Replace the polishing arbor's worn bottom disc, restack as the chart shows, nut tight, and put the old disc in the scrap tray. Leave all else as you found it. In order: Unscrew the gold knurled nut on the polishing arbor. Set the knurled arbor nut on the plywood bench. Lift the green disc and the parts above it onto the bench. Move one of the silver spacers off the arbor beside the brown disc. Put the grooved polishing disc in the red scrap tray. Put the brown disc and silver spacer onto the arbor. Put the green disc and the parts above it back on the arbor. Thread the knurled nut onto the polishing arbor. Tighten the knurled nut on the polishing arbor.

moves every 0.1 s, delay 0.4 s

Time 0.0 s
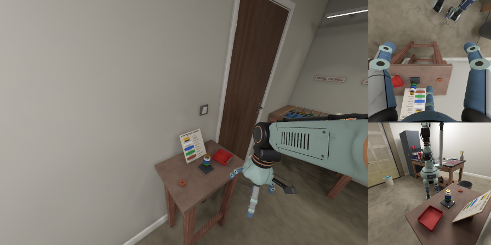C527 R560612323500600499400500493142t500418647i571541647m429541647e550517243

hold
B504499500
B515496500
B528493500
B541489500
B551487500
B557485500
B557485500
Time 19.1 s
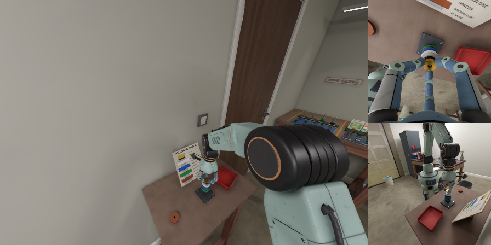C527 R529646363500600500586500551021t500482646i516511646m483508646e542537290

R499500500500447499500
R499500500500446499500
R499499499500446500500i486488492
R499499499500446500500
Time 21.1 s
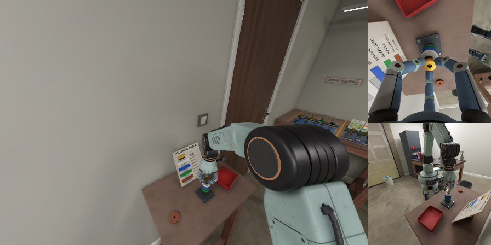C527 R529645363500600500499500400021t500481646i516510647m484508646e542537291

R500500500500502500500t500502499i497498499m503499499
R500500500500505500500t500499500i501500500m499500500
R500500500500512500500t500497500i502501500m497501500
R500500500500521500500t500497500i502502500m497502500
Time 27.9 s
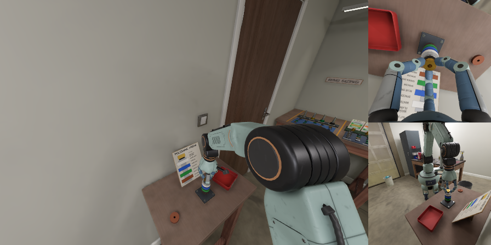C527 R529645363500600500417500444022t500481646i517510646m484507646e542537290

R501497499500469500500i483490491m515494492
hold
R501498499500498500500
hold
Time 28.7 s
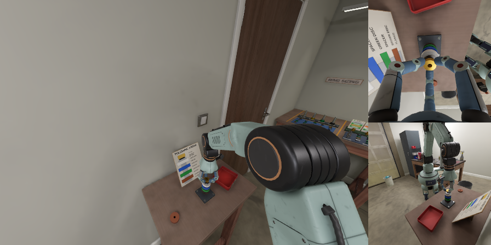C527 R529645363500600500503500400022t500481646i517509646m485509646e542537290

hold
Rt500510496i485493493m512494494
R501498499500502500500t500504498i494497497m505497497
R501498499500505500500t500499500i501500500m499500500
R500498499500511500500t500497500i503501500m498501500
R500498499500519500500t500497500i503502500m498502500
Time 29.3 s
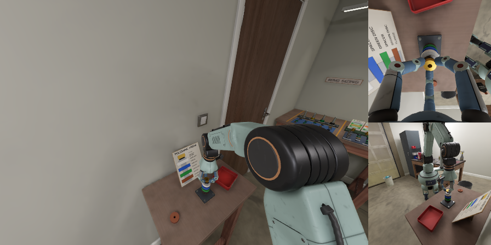C527 R529645363500600500503500400021t500481646i517510646m484509646e542537290

R500499500500533500500
R500500500500546500500
R500501500500552500500m498501500
R500500500500554500500t500499500m498501500
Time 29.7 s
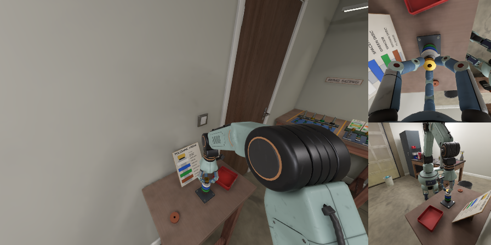C527 R529645363500600500491500400026t500478646i519510647m482509646e542537290

R500500500500554500500m498501500
R500500500500554500500
R500500500500554500500
R500500500500554500500t500499500
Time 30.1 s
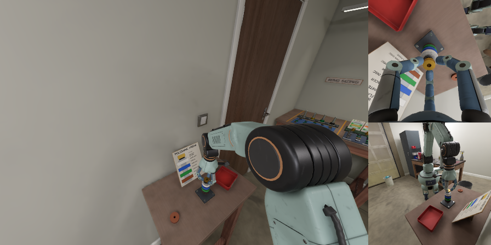C527 R529645363500600500429500430030t500477646i521512647m481511646e542537290

R500500500500554501500
R500500500500554501500i501501500
R500500500500554500500
R500500500500554500500
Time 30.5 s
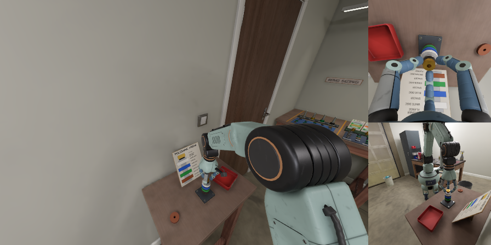C527 R529645363500600500400500495031t500476646i521512647m479512646e542537290

R500501500500554500500
R500500500500554500500
R500500500500554500500
R500500500500554501500
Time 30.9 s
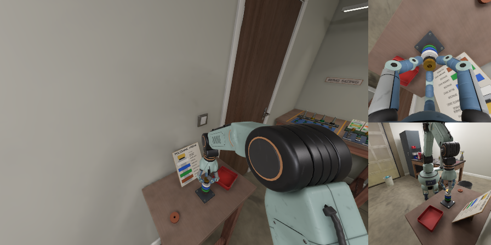C527 R529645363500600500436500577033t500475646i521512647m479512646e542537290

R500500500500554501500
R500500500500554500500
R500500500500554500500
R500501500500554500500
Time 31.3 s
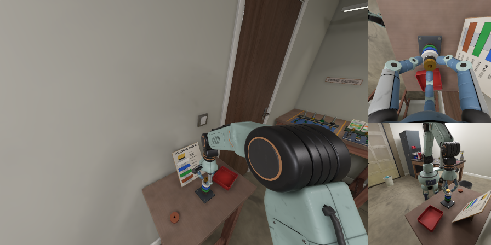C527 R529645363501600500502500600033t500475646i522512647m479512646e542537290

R500500500500554500500
R500500500501554500500
R500500500501554500500
R500500500500553500500
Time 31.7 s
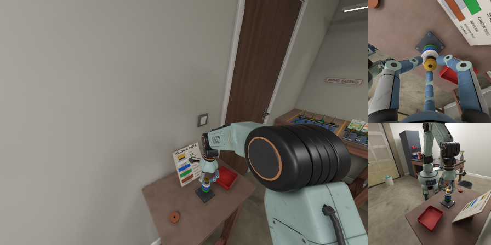C527 R529645363500600500581500558033t500475646i522512647m479512646e542537290

R500500500500554500500
R500500500500555500500
R500500500500554501500
R500500500500553501500
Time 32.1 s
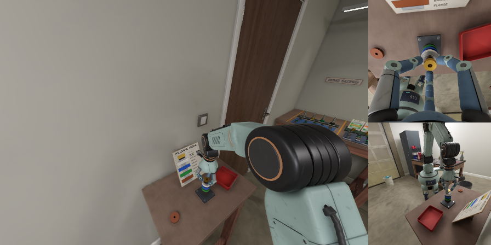C527 R529645363500600500598500480033t500475646i522512647m479512646e542537290

R500500500500535500500
hold
R500500500500502500500
hold
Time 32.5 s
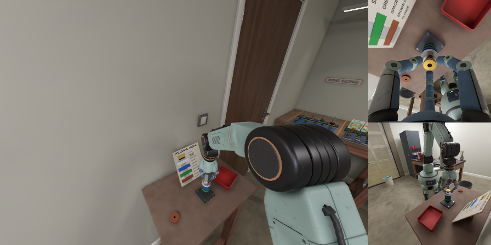C527 R529645363500600500551500414033t500475646i522512647m479512646e542537290

Rt500503500i497498500m503499500
R500500500500498500500t500504500i496497500m504498500
R500500500500496500500t500504500i496497500m504498500
R500500500500490500500t500504500i495497500m504497500
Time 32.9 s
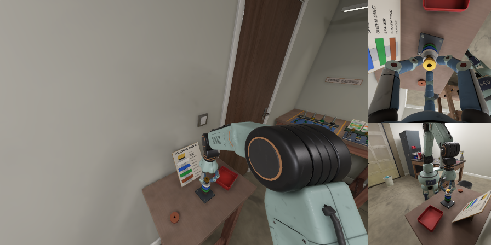C527 R529645363500600500532500405033t500475646i522512647m479512646e542537290

R500500500500481500500t500499500i495498500m504497500
R500500500500467500500i499500500m502499500
R500500500500454499500t500505498i494496497m506498497
R499500500500448499500t500511496i488492493m512494493
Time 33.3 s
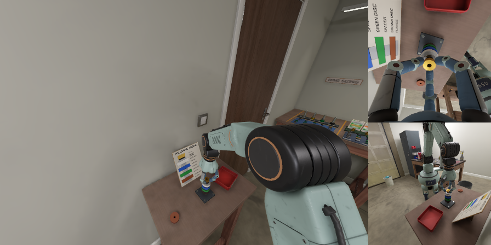C527 R529645363500600500539500408025t500479647i518510647m483510647e542537290

R499500501500447500500t500514494i483488489m517491490
R500500501500446500500
R499500500500446500500m515491491
R499499500500446500500i486486491
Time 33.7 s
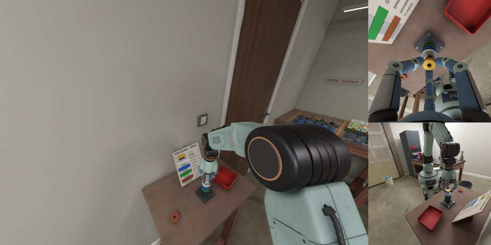C527 R529645363501600500586499449022t500480646i516512647m485509646e542537290

R499499500500446500500t500511495
R499500500500446500500m515492492
R499499500500446500500
R498499500500445500500
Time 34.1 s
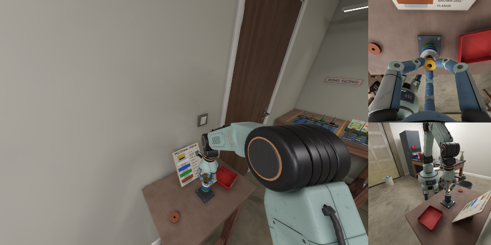C527 R529645363500600500596500529021t500481646i514513646m485508646e542537290

R498500499500446500500
R498500499500446500500
R499499499499446499500
R499499499499446499500i487485491m516492491
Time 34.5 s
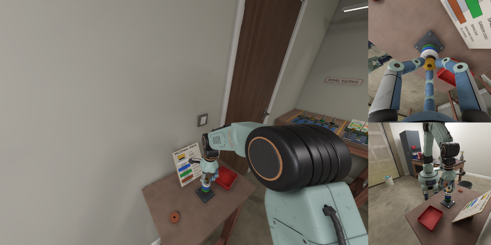C527 R529645363500600500553500585021t500481646i514513646m485508646e542537290

R499500498500447500500
R499500498500446500500
R499500498500446500500
R499500498500446500500
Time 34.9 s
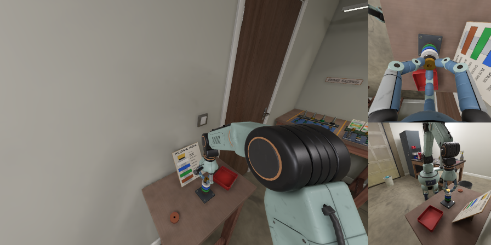C527 R529645363500600500463500593021t500481646i514512646m485508646e542537290

R500499498500446499500
R500499498499446499500
R500499498499447499500
R501499498500447500500
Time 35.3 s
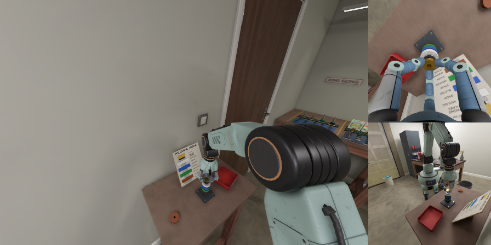C527 R529645363500600501407499536021t500480646i515512646m485508646e542537290

R501499499500446500500
R501498499500446500500
R501498499500445500500
R501498500500446499500t500513494i487485491m515493492
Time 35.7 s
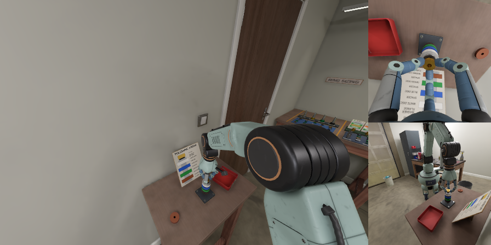C527 R529645363500600500406500466021t500480646i515511646m485508646e542537290

R501498500500447499500
R501498500500465500500
R501498500500486500500
hold
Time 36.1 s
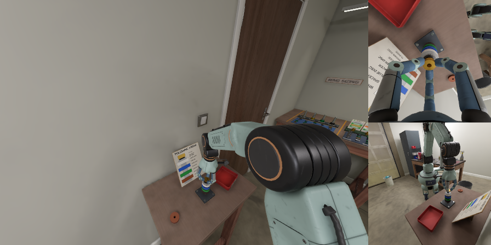C527 R529645363500600500471500404021t500480646i515511646m485508646e542537290

hold
R500500500500500500500
hold
hold
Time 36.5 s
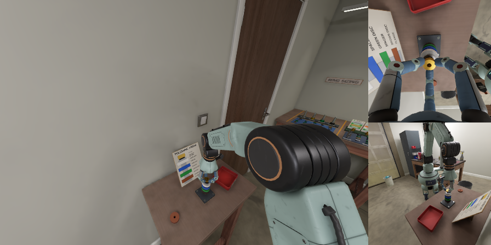C527 R529645363500600500504499400021t500480646i515511646m485509646e542537290

hold
R500500500
hold
Ri487486491m513492493
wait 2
R501499500500502500500t500507497i492492496m507496497
R501498501500506500500t500501500i499499500m501500500
R501498501500513500500t500498500i502501500m499501500
R501499501501521500500t500496500i503502500m497501500
R501499500501535500500m498500499
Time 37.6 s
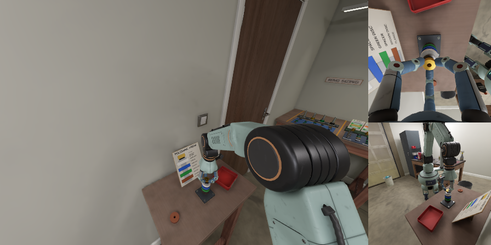C527 R528645363500600500503500400021t500480646i516511646m486508646e542537290

R500500500500548501500t500499500
R500500500500553501500t500501500
R500500500500554500500
R500500500500553500500
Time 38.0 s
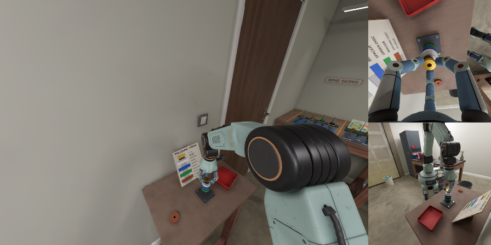C527 R529644363501600500477500403028t500477646i518512647m483511647e542536290

R500500500500554500500
R500500500500554501500
R500501500500554501500
R500500500500554500500
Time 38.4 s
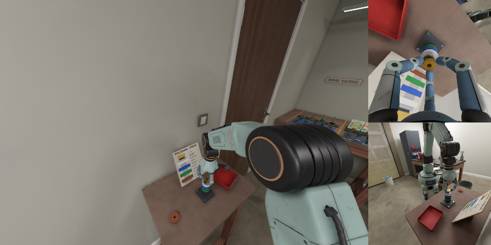C527 R529644363500600500414500449029t500477646i519513647m482511646e542536290

R500500500500555500500
R500500500500554501500
R500500500500554501500
R500500500500554500500
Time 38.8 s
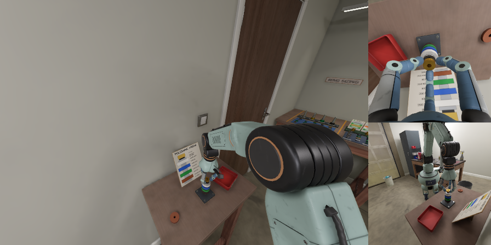C527 R529644363500600500404500528029t500477646i519513647m482511646e542537290

R500500500500554500500
R500501499500554501500
R500501499500554501500
R500500500500553500500
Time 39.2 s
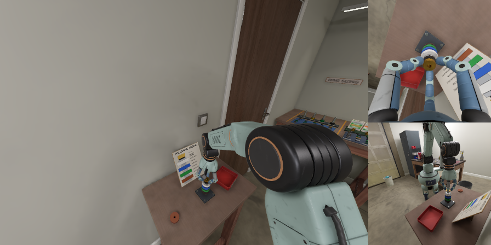C527 R529644363500600500447500585029t500477646i519513647m482511646e542537290

R500500500500554500500
R500500500500554501500
R500500500500554501500
R500500500500554500500
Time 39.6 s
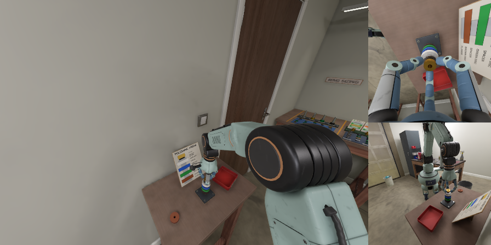C527 R529645363500600500536500593029t500477646i519513647m482511646e542537290

R500500500500554500500
R500500500500554500500t500499500i502500499m498501500
R500500500500554500500m497502500
R500500500500554500500
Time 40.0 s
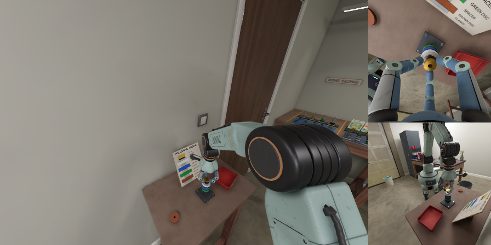C527 R529645363500600500593500537029t500477646i519513647m482511646e542537290

R500500500500554500500t500499500i501500500
R500500500500554500500
R500500500500550500500
R500500500500531500500
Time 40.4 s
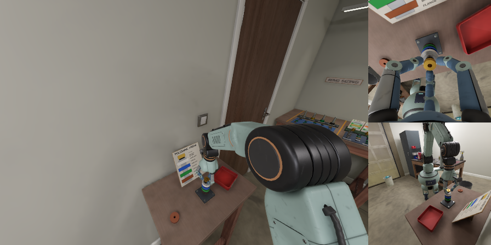C527 R529645363500600500594500466030t500476646i520513646m481511646e542537290

R500500500500511500500
hold
hold
R500500500500497500500t500504500i497497500m503498500
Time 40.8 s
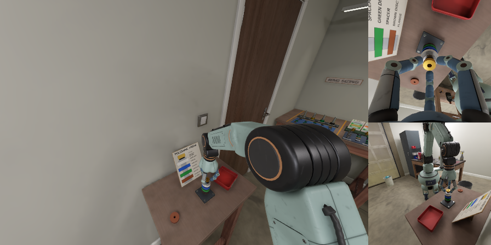C527 R529645363500600500536500407033t500476646i521513646m479512646e542537290

R500500500500494500500
R500500500500488500500t500504500i496498500
R500500500500479500500t500499500i496498500m503498500
R500500500500464500500i496498500
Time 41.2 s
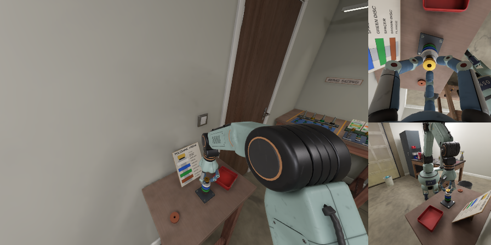C527 R529645363500600500533500405033t500476646i521513646m479512646e542537290

R500500500500452500500i501500500m503498501
R499500500500448500500m503498500
R499500500500446500500t500502499i496497498m503499499
R500500500500445500500t500507497i488493495m509496495
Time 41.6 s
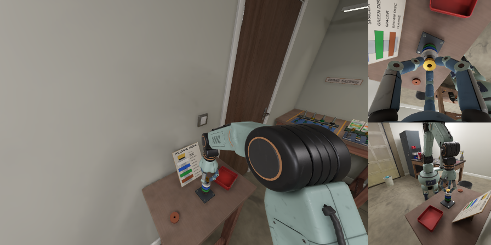C527 R529645363500600500556500417026t500478646i518511647m482510646e542537290

R500500501500445500500t500512495i482489491m514492491
R500500501500447500500t500511495i482488490m515492491
R499500500500446500500t500510496i484488491
R499500500500446500500i484489491m515494492
